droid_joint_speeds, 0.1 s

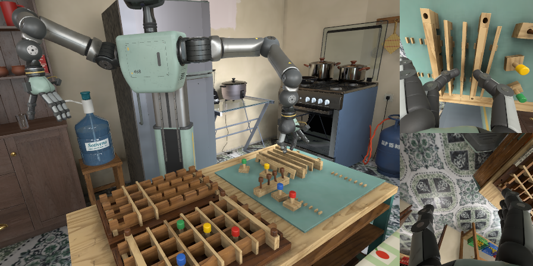R joints 133 45 -128 114 -73 24 63, 484 -268 350, 0 0 -100, 0 100 0, 126, tips 0 -75 145, 23 74 147, 0 74 147, -23 74 147. L joints 88 122 -115 107 -65 -10 -152, 138 637 104, -5 5 -100, 70 -71 -7, 25, tips 0 22 145, 23 -100 131, 0 -20 147, -23 -102 129. Torso joints 834. Base. Camera 1210 512 542, -92 -24 -32, -23 97 -6

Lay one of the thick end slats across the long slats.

[0.00, 0.00, 0.00, 0.00, 0.00, 0.00, 0.00, 0.00, 0.000, 0.000, 0.000, 0.000, 0.000, 0.000, 0.000, 0.000, 0.000, 0.000, 0.000, 0.000, -0.17, 0.10, 0.01, -0.59, 0.25, 0.36, -0.66, 0.80, 0.000, 0.000, 0.000, 0.000, 0.000, 0.000, 0.000, 0.000, 0.000, 0.000, 0.000, 0.000, -0.002, 0.000, 0.000, 0.00]
